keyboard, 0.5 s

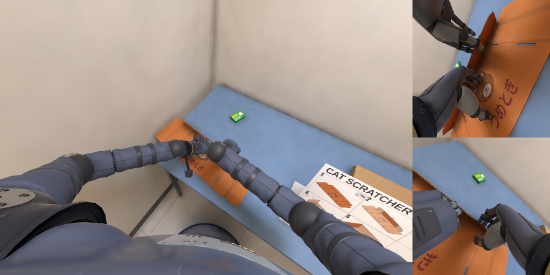R 83 711 367, -2 100 -2, 58 2 81, 33, tips 15 24 124, 21 72 126, 4 72 126, -12 70 122, -28 72 109. L -23 756 400, -5 95 30, -94 5 -34, 82, tips 8 5 123, 20 -92 125, 4 -92 125, -11 -92 122, -28 -96 107. Base. Head 12 57. Camera 771, 0 84 55, 100 0 0

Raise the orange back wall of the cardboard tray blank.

R> d26 r43 w13 i3 e4 l3 z17 thumb 0 -9 0 index -1 11 1 middle 0 11 -1 ring 0 9 -1 little 0 9 0 L> x15
